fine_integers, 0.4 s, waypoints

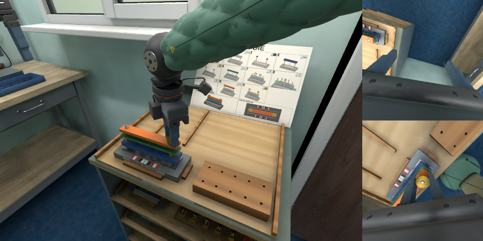R 640 -3 125, 0 0 -100, -70 -72 0, 28. L 589 405 324, 0 0 -100, 0 100 0, 110. Base. Camera 309 -170 431, 76 32 -56, 37 -93 -3
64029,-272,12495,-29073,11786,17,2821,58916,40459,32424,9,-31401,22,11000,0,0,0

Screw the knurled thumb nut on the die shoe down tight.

64045,-218,12562,-28741,12642,37,1614,58945,40417,32426,8,-31403,3,11000,6,3,1
